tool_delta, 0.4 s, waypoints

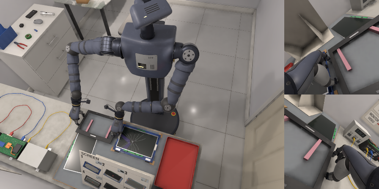R -565 1257 564, 4 100 -6, -33 -4 -94, 38, tips 13 10 124, 14 83 125, 6 43 75, -10 40 66, -19 34 61. L -286 1253 465, -6 100 -3, 32 4 95, 37, tips 13 -12 124, 14 -84 125, 6 -44 75, -10 -40 67, -20 -34 60. Base. Camera 1283, -7 85 52, 100 8 0

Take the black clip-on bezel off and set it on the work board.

R504501473501500500499t502500500i501500500m500500500r500500500l501500500 L485500474500500499501t503501500i501500500m500500500r500500500l501500500 B500500500
